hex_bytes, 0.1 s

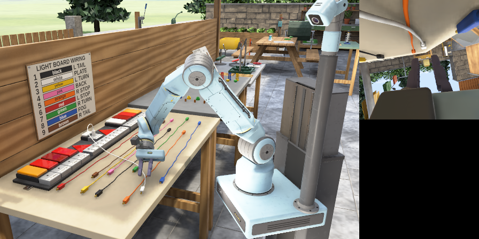R -139 572 1034, -7 65 -76, 99 0 -10, 22. Base. Camera 1460, 0 33 94, 100 0 0

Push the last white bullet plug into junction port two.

7F4807878800800800B27800800800
